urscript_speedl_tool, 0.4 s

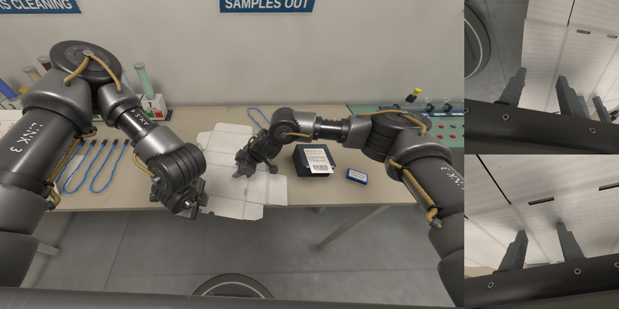R 20 572 416, -40 89 21, -24 12 -96, 44. L -104 543 269, 10 93 35, 21 -36 91, 45. Base. Head 2 49. Camera 592, 0 76 65, 100 0 0

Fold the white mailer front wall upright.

speedl(in_tool([0.000, 0.000, 0.000, 0.00, 0.00, 0.00]), a=5) # right
rq_move(152) # right
speedl(in_tool([-0.006, -0.015, 0.009, -0.07, 0.05, -0.07]), a=5) # left
rq_move(150) # left
set_base([0.000, 0.000, 0.002])
set_head([0.00, 0.00])
